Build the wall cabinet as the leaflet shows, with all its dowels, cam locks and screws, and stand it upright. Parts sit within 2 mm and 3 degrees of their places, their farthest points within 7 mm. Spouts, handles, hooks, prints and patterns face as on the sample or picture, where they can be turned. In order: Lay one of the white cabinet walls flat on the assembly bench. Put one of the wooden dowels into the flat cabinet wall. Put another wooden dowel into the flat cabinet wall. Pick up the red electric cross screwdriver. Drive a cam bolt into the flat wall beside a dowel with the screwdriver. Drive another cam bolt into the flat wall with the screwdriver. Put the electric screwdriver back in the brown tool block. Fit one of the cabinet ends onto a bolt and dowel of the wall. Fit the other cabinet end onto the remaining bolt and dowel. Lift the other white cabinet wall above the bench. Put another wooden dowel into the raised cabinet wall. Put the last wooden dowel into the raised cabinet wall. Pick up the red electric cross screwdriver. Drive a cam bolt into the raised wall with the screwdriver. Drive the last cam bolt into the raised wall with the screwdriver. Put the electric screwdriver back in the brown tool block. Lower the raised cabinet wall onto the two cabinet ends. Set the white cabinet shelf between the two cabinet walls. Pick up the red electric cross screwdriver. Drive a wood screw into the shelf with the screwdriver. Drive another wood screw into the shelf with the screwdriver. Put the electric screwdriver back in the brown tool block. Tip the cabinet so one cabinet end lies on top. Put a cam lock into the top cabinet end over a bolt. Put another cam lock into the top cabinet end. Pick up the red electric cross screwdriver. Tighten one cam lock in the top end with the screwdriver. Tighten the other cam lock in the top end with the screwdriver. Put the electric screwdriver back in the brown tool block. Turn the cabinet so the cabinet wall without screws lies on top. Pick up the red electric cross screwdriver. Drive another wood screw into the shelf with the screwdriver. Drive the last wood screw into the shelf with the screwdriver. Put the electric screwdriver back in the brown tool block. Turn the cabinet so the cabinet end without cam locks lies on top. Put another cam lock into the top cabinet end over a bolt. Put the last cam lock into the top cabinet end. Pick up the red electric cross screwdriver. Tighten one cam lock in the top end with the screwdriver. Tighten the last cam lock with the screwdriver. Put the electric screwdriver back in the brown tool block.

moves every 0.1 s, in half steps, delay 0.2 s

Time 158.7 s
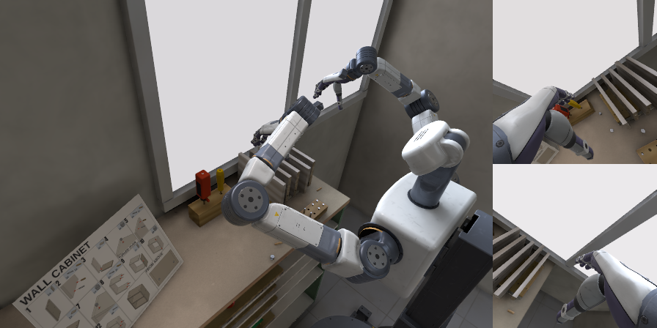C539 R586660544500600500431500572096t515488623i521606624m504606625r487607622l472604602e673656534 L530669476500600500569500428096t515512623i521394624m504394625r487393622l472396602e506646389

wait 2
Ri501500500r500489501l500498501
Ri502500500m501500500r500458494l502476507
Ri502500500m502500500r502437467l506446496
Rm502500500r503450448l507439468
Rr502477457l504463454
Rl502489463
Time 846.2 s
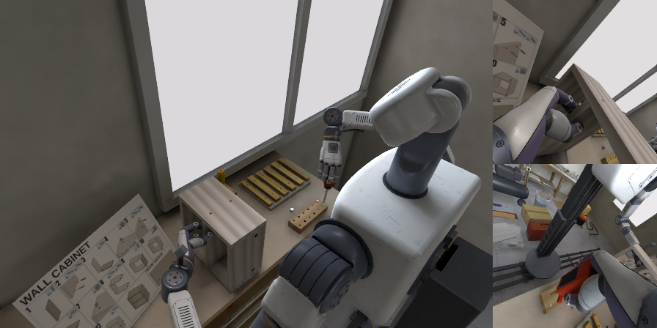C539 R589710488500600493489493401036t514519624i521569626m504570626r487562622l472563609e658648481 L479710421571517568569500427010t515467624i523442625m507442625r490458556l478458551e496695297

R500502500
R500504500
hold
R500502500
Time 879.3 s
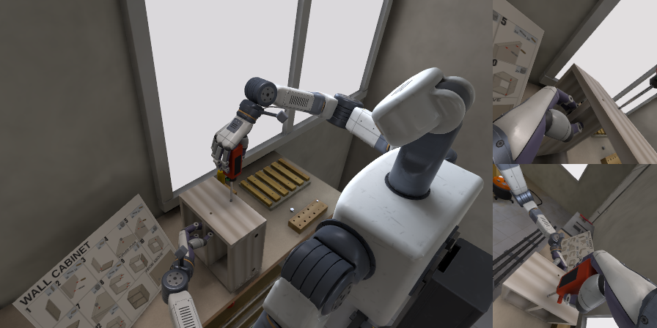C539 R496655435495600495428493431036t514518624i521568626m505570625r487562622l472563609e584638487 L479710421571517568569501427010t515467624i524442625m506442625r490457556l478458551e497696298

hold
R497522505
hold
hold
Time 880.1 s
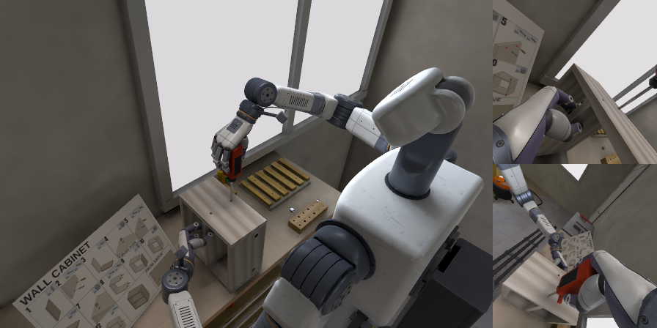C539 R496655435495600495428493431036t514518624i521568626m505570625r487562622l472563609e584638487 L479710421571517568569501427010t515467624i524442625m506442625r490457556l478458551e497696298

Rt504535489i499478493m499487496r500499500
hold
hold
R497524505
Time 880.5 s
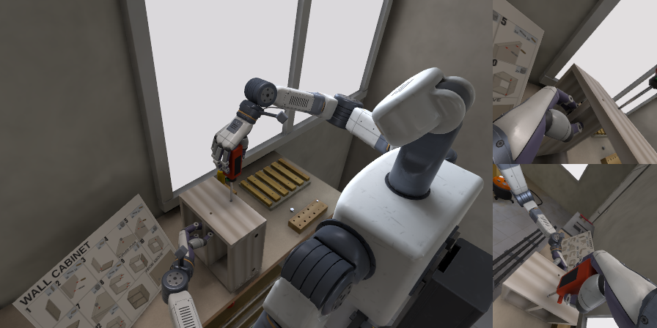C539 R497655435495600495428493430036t514518624i521569626m505570626r487562622l472563609e584638487 L479710421571517568569501427010t515467624i524442625m506442625r490457556l478458551e497696298

hold
hold
hold
hold
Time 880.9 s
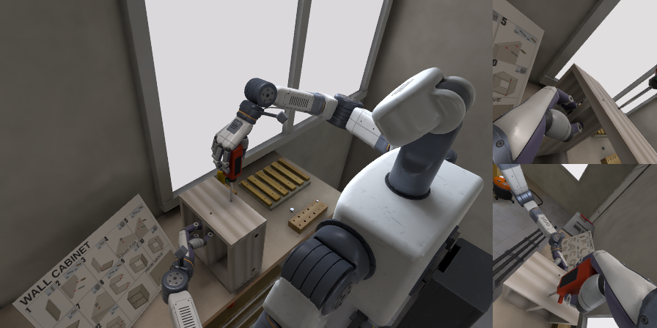C539 R497656435496600495428493430036t513519624i521569626m504571626r487561622l472563609e584638487 L479710421571517568569501427010t515467624i524442625m506442625r490457556l478458551e497696298

R497524505
hold
hold
R494524505
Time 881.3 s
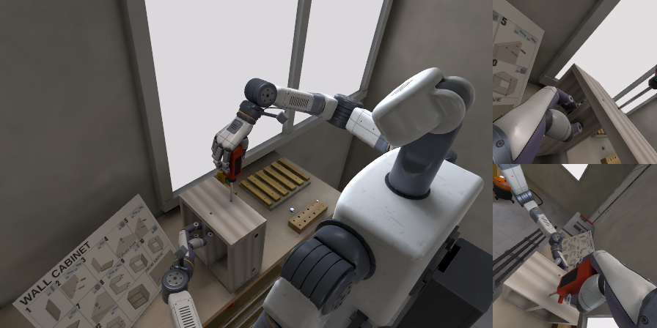C539 R497656435496600495429493430036t513519624i521569626m504571626r487561622l472563609e584638487 L479710421571517568569501427010t515467624i524442625m506442625r490457556l478458551e497696298

hold
hold
R497524505
Lt494478491i498514494m499511495
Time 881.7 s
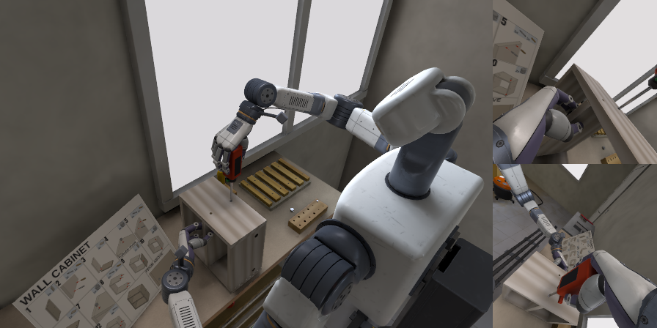C539 R497656435496600495429493430036t513519624i521569626m504571626r487561622l472563609e584638487 L479710421571517568569501428010t515467624i524442625m506442625r490457556l478458551e497696298

hold
R495526507
hold
Li497513495
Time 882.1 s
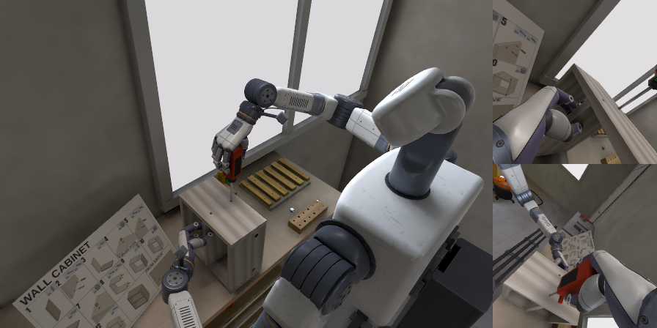C539 R497656435496600495429493430036t513519624i521569626m504571626r487561622l472563609e584638487 L479710421571517568569501428010t515467624i525442625m506442625r490457556l478458551e497696298

hold
hold
hold
hold
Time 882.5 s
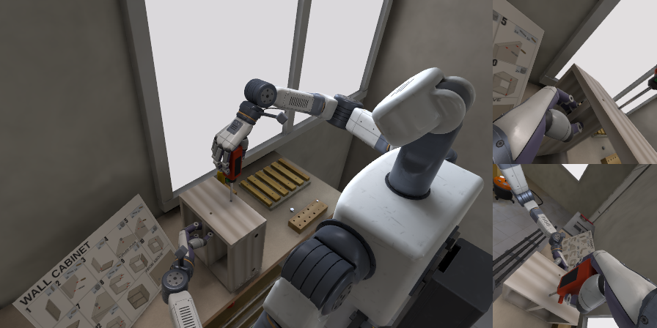C539 R497656435496600495429493430036t513519624i521569626m504571626r487561622l472563609e584638487 L479710421571517568569501428010t515467624i525442625m506442625r490457556l478458551e497696298

hold
hold
hold
hold
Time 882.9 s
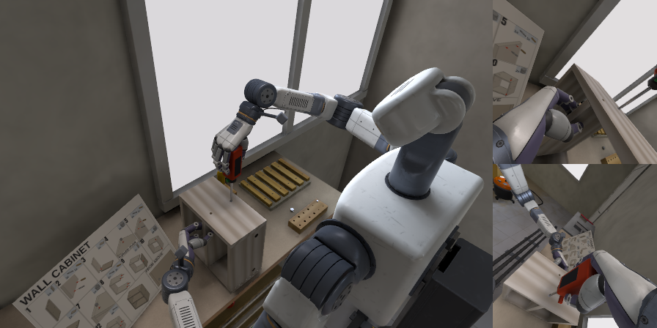C539 R497656435496600495429493430036t513519624i521569626m504571626r487561622l472563609e584638487 L479710421571517568569501428010t515467624i525442625m506442625r490457556l478458551e497696298

hold
hold
hold
hold
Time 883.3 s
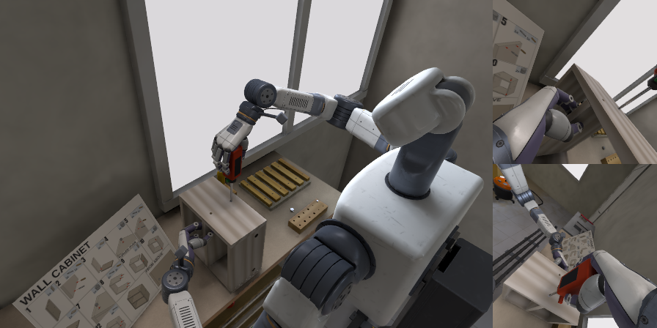C539 R497656435496600495429493430036t513519624i521569626m504571626r487561622l472563609e584638487 L479710421571517568569501428010t515467624i525442625m506442625r490457556l478458551e497696298

hold
hold
hold
hold
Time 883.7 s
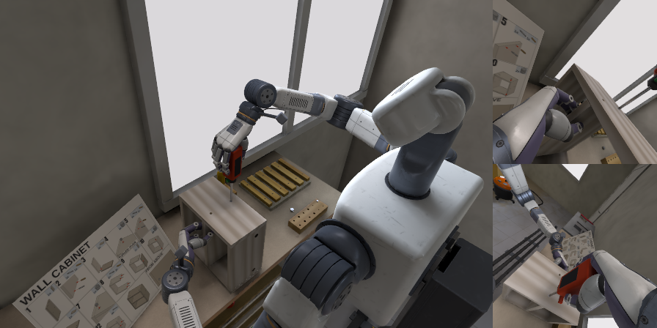C539 R497656435496600495429493430036t513519624i521569626m504571626r487561622l472563609e584638487 L479710421571517568569501428010t515467624i525442625m506442625r490457556l478458551e497696298

hold
R497524505
hold
hold
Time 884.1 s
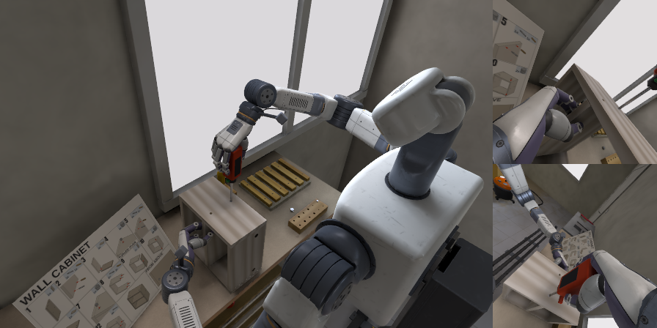C539 R497657435496600495429493430036t513519624i521569626m504571626r487561622l472563609e584638487 L479710421571517568569501428010t515467624i525442625m506442625r490457556l478458551e497696298

hold
hold
hold
hold
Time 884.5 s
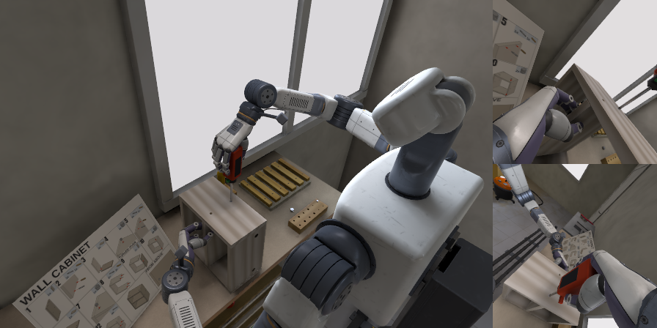C539 R497657435496600495429493430036t512519624i521569626m504571626r487561622l472563609e584638487 L479710421571517568569501428010t515467624i525442625m506442625r490457556l478458551e497696298

Lt495478491i496514494
hold
hold
R495524507
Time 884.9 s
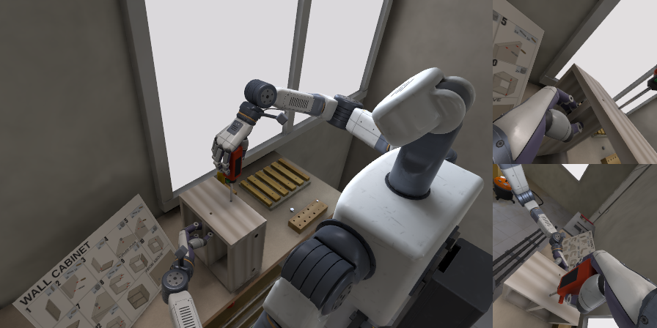C539 R497657435496600495429493430036t512519624i521569626m504571626r487561622l472563609e584638487 L479710421571517568569501428010t515467624i524442625m506442625r490457556l478458551e497696298

hold
R495526507
hold
hold
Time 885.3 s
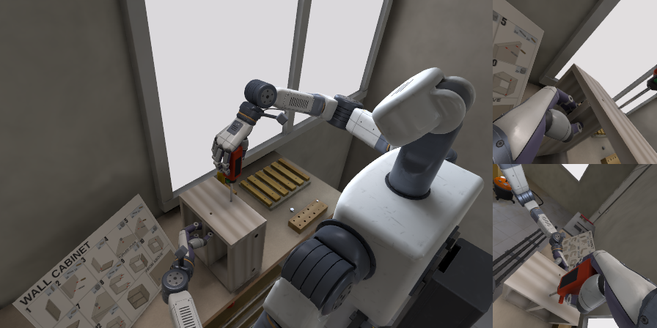C539 R497657435496600495429493430036t512519624i521569626m504571626r487561622l472563609e584638487 L479710421571517568569501428010t515467624i523442625m506442625r490457556l478458551e497696298

hold
hold
hold
hold
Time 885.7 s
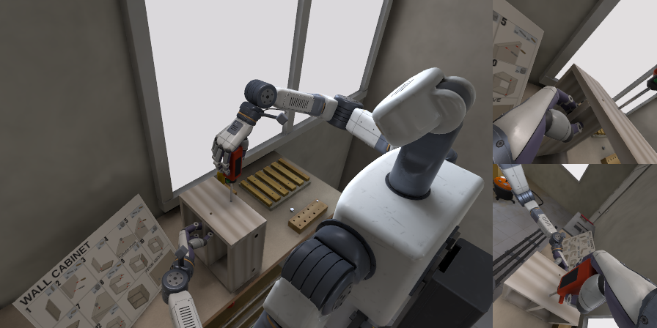C539 R497657435496600495429493430036t512519624i521569626m504571626r487561622l472563609e584639487 L479710421571517568569501428010t515467624i523442625m506442625r490457556l478458551e497696298

R495526507
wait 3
R494520505502502499500
R495512504
R496508501
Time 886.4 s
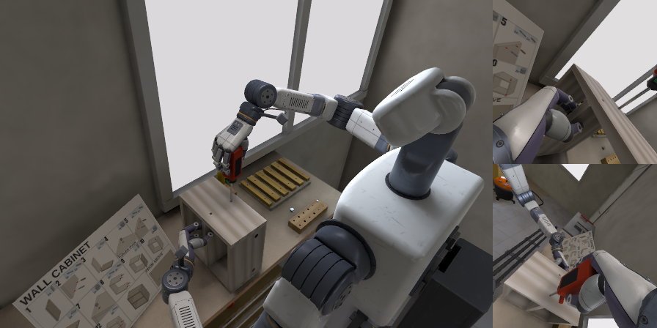C539 R497657435496600495429493430036t511519624i521569626m504571626r487561622l472563609e584639487 L479710421571517568569501428010t515467624i523442625m506442625r490457556l478458551e497696298

R497502500500502500500
R497500500
R497496503
R497488503
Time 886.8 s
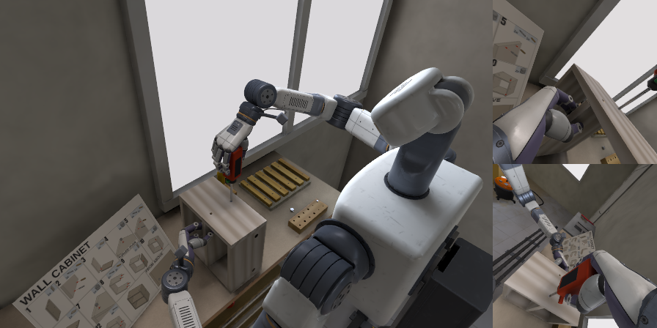C539 R497656435496600495429493430036t512519624i521569626m504571626r487561622l472563609e584638487 L479710421572517568569501427010t515468624i523442625m506442625r490457556l478458551e497696298

R496476501
R497470500t504535489i499477492
R498470501
R497480503
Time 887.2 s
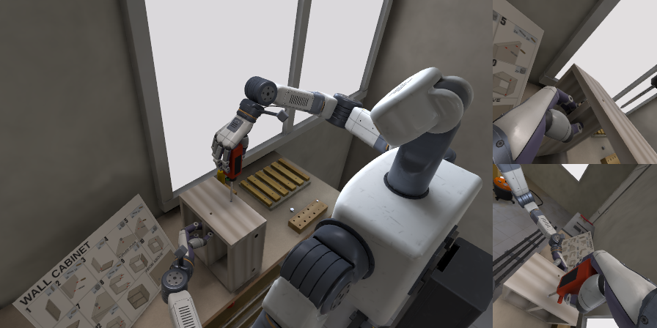C539 R497653435496600495429493430036t514519624i521569626m504571626r487561622l472563609e584637487 L479710421572517568569501427010t515468624i523443625m506442625r490457556l478458551e497696298

hold
Rt503535489
hold
hold
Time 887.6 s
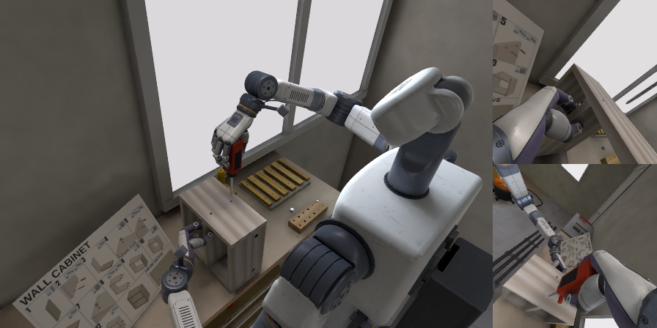C539 R497650435496600495429493430036t513519624i520569626m504571626r487561622l472563609e583635486 L479710421572517568569501427010t515468624i523443625m506442625r490457556l478458551e497696298

R523516518499494498500
R548530536499488498500
R572544552499484498500
R580548558500482500500t502534489i500477492e586532522
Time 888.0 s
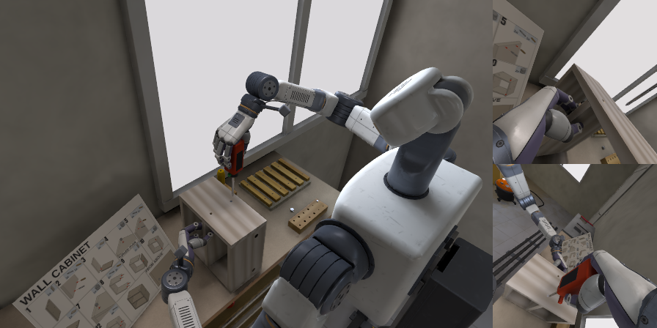C539 R499652437496600494430493429036t513519624i520569626m504571626r487561622l472563609e584636487 L479710421572517568569501427010t515468624i523443625m506442625r490457556l478458551e497696298

R584552560500480500500e591530518
R584552560502480499500e591530513
R587554560500480497500e589528507
R585554562500480497500e589520504
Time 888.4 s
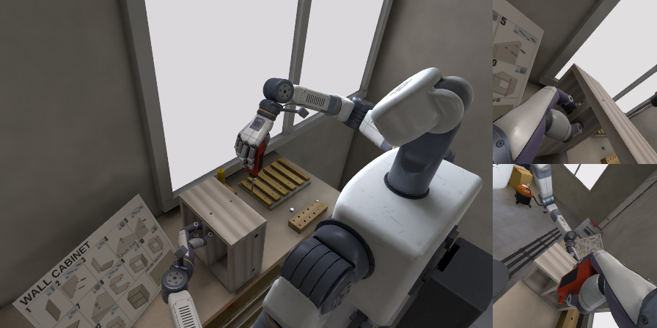C539 R516662448496600494440493420036t512519624i521569626m504571626r487561622l472563609e600643491 L479710421572517568569501427010t515468624i523443625m506442625r490457556l478458551e497696298

R585554562499480498500
R584552560499480498500
R584552560500480497500 Lt494477491
R585552562500480497500
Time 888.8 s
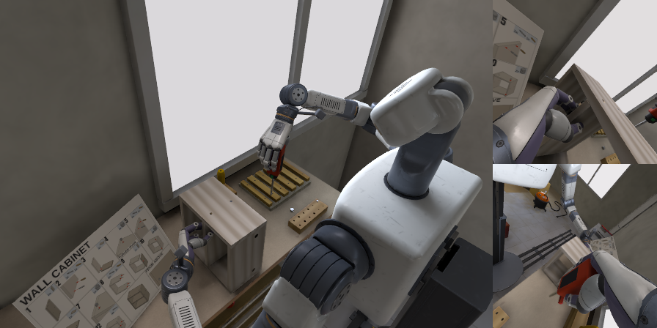C539 R533672459498600493451493413036t512519624i521569626m504571626r487561622l472563609e618648492 L479710421572517568569501427010t515468624i523443625m506442625r490457556l478458551e497696298

R585552562502480499500
R586552559502480499500
R586552559500480497500e559494487
R584552560499480498500e554492486
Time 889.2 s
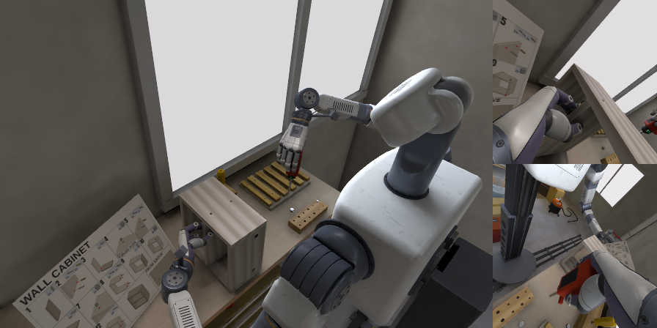C539 R551683471499600494463494407036t512519624i521569626m504571626r487561622l472563609e633650490 L479710421572517568569501427010t514468624i523443625m506442625r490457556l478458551e497696298

R584552560499480498500e551490486
R587552560502480499500
R584552560502480499500
R579550557502480499500
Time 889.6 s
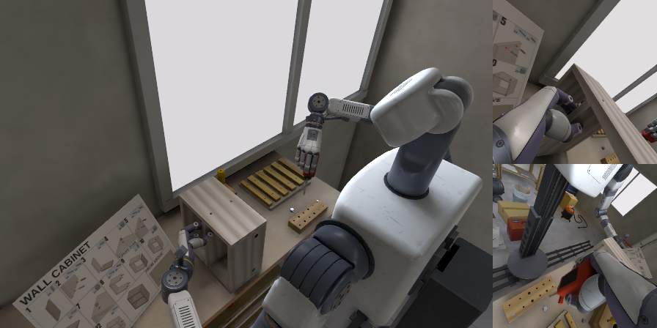C539 R568693483500600493476493403036t512519624i521569626m504571626r487561622l472563609e645649487 L479710421572517568569501427010t514468624i523443625m506442625r490457556l478458551e497696298

R560546544500484497500
R539536528500490497500
R516520513
R502508506
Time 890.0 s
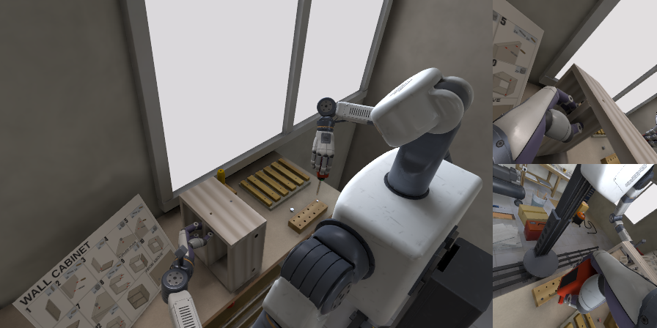C539 R583703492502600493488494401036t512519624i521569626m504571626r487561622l472563609e651648484 L479710421572517568569501427010t514468624i523443625m506442625r490457556l478458551e497696298

hold
hold
hold
hold
hold
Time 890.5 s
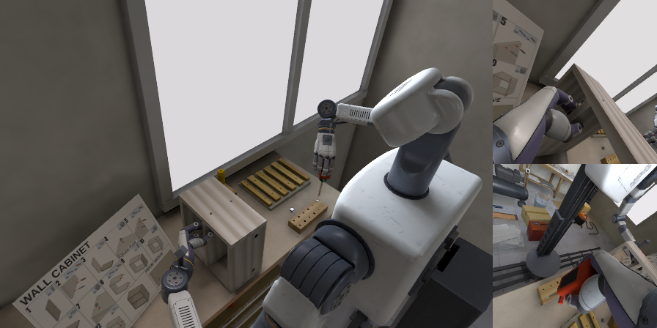C539 R584705493502600494489494401036t512519624i521569626m504571626r487561622l472563609e651649484 L479710421572517568569501427010t514468624i523443625m506442625r490457556l478458551e497696298

R494498499
hold
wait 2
R498508501
R500516500
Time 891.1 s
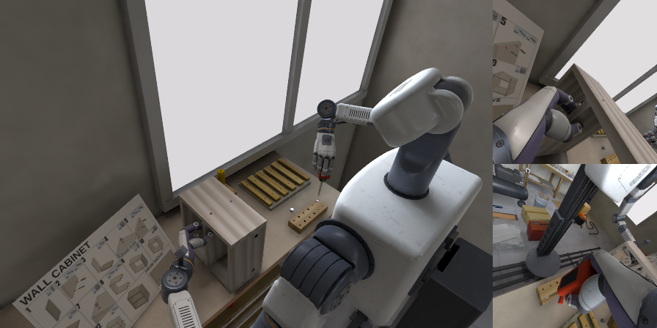C539 R584705493502600494489494401036t512519624i521569626m504571626r487561622l472563609e651649484 L479710421572517568569501427010t514468624i523443625m506442625r490457556l478458551e497696298

R500522500
R498518501
R498514501t502534489m501486495
R498510501
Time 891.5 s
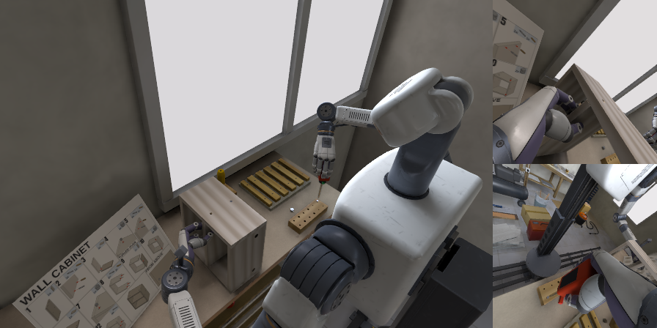C539 R584708493502600494489494401036t512519624i521569626m504571626r487561622l472563609e651650484 L479710421572517568569501427010t514468624i523443625m506442625r490457556l478458551e497696298

R497506500
R496504501
hold
hold
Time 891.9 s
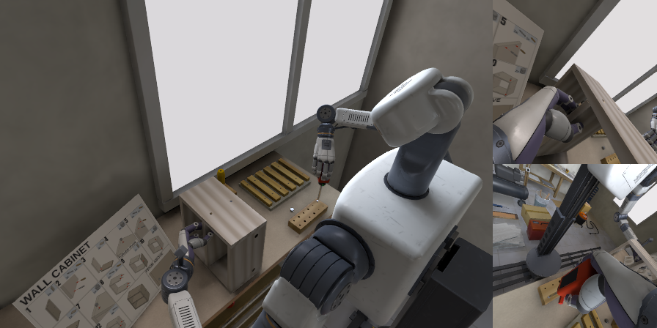C539 R584710493502600494489494401036t511519624i521569626m505571626r487561622l472563609e651650484 L479710421572517568569501427010t514468624i523443625m506442625r490457556l478458551e497696298

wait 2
R498500501
R498502501
hold
R497504503
R497504503
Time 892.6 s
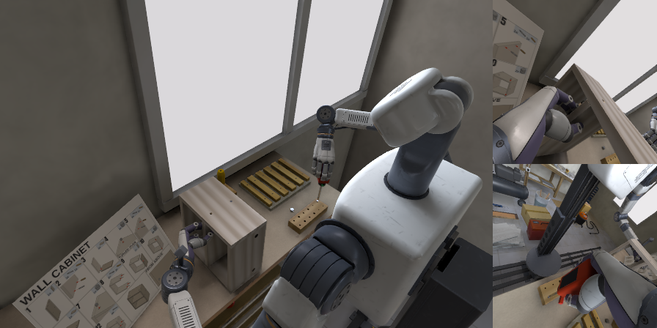C539 R584710493502600494489494401036t511519624i521569626m505571626r487561622l472563609e651651484 L479710421572517568569501427010t514468624i523443625m506442625r490457556l478458551e497696298

R497504503
R497504503
R497506503
hold
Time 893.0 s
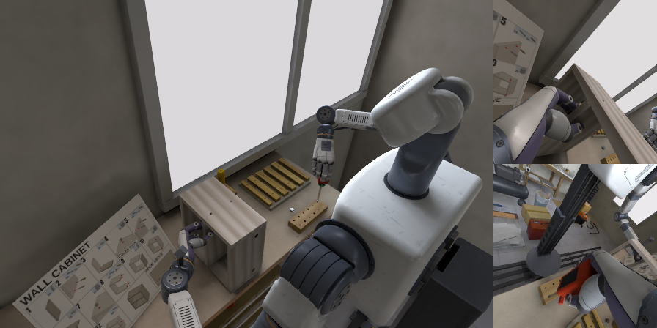C539 R584711493502600494489494401036t511519624i521569626m505571626r487561622l472563609e651651484 L479710421572517568569501427010t514468624i523442625m506442625r490457556l478458551e497696298

hold
hold
hold
R498506501
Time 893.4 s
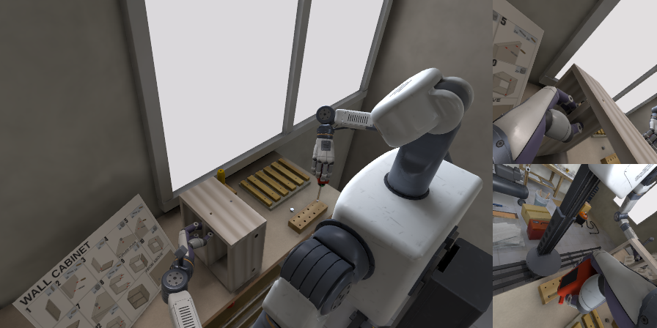C539 R584711493502600494489494401036t511519624i521569626m505571626r487561622l472563609e651651484 L479710421572517568569501427010t514468624i523442625m506442625r490457556l478458551e497696298

hold
hold
R498502501
R497500500
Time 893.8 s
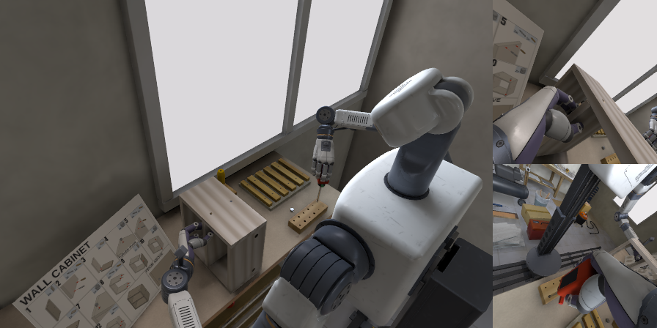C539 R584711493502600494489494401036t511519624i521569626m505571626r487561622l472563609e651651484 L479710421572517568569501427010t514468624i523442625m506442625r490457556l478458551e497696298

R496498501
R496496501
R496492501
R496486501
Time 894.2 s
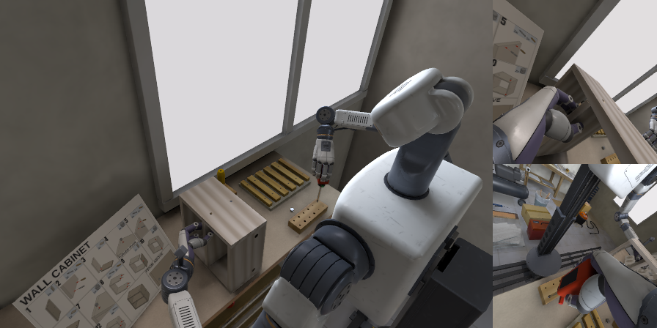C539 R584711493502600494489494401036t511519624i521569626m505571626r487561622l472563609e651651484 L479710421572517568569501427010t514468624i523443625m506442625r490457556l478458551e497696298

R497482503
R498478501
R498472501
R497468500t504534489 Lt493477490i499513495m500511494
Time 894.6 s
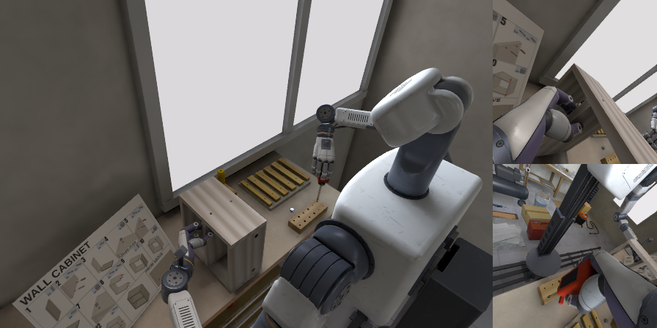C539 R584709493502600494489494401036t511519624i521569626m505571626r487561622l472563609e651651484 L479710421572517568569501427010t514468624i523443625m506442625r490457556l478458551e497696298

R496466501
R498470501
R498480501 Lt493476491i497511496m499510495
hold
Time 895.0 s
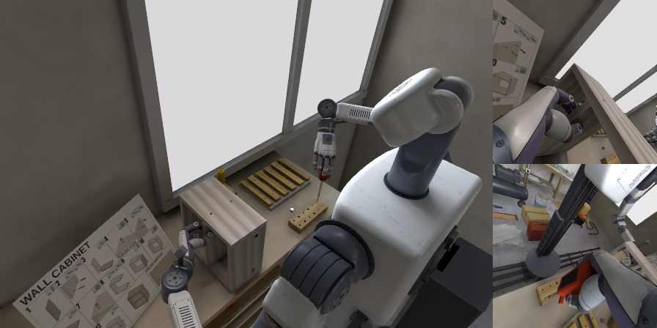C539 R584703493502600494489494401036t511519624i521569626m505571626r487561622l472563609e652649484 L479710422572517568569500427010t514468624i525443625m507443624r490457556l478458551e497696298

hold
hold
hold
R474482485500504500500e491496505
R450464469500508500500e484494508
